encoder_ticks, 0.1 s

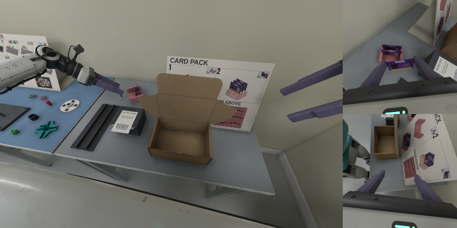R joints 70 66 -40 101 -69 99 -40, 438 -270 251, 9 52 -85, 98 -18 0, 100. L joints 74 72 -79 74 -53 64 -51, 555 380 106, 36 -60 -72, -71 -67 21, 91. Torso joints 381. Base. Camera 144 15 484, 62 13 -78, 20 -98 0
2840,2798,1592,3199,1267,3173,1589,100,2895,2862,1153,2895,1441,2776,1471,91,381,0,0,2048

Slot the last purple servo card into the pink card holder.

2840,2798,1592,3199,1267,3173,1589,100,2817,2837,1208,2852,1554,2696,1264,83,381,0,0,2048
